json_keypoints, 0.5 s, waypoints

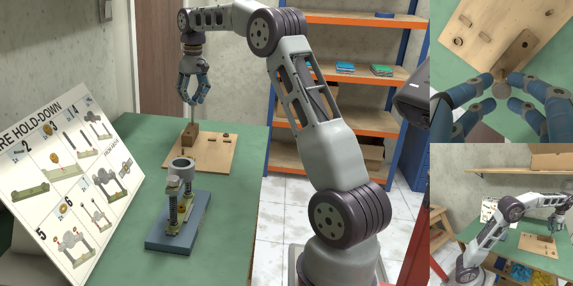R 767 -473 142, -1 0 -100, 72 69 -1, 16, tips 18 -17 146, 18 15 146, -18 15 146, -18 -15 146. Base. Camera 491 690 533, 15 -90 -42, -98 -18 3
{"arm": {"points": [768.3, -472.7, 261.7, 753.9, -485.1, 141.8, 780.0, -460.2, 141.5], "thumb": [18.2, -16.7, 146.2], "index": [18.4, 15.3, 145.6], "middle": [-18.4, 14.7, 145.7], "ring": [-18.4, -14.7, 145.8]}, "base": [0.0, 0.0, 0.000]}

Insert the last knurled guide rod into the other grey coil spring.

{"arm": {"points": [768.3, -472.9, 258.5, 755.3, -484.1, 138.7, 778.7, -461.9, 138.4], "thumb": [18.2, -13.3, 146.8], "index": [18.4, 13.2, 146.7], "middle": [-18.4, 13.1, 146.7], "ring": [-18.4, -12.6, 146.8]}}
